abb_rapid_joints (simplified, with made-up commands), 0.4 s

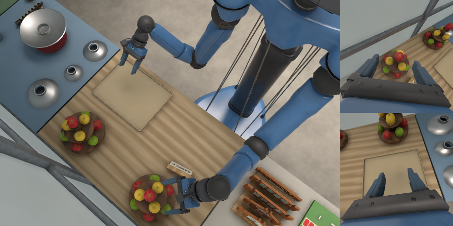R joints 63 6 131 39 -109 140, 376 -498 172, 67 0 -74, 0 -100 0, 61. L joints -9 44 90 25 -94 156, 720 17 298, 52 -51 -69, -70 -71 0, 92. Torso joints 646. Base. Camera 760 61 1373, -26 -21 -94, -62 78 0
T_ROB_R: MoveAbsJ [62.5,5.8,131.0,38.8,-109.2,139.8], v10, fine, tool0;
T_ROB_R: g_MoveTo 61.0;
T_ROB_L: MoveAbsJ [-9.2,44.3,90.3,24.7,-93.8,155.7], v10, fine, tool0;
T_ROB_L: g_MoveTo 91.9;
Set_torso [645.6];
Set_base [0.0,0.0,0.0];

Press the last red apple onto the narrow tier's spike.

T_ROB_L: MoveAbsJ [-7.2,42.5,94.7,25.5,-96.4,156.1], v80, fine, tool0;
T_ROB_L: g_MoveTo 93.6;
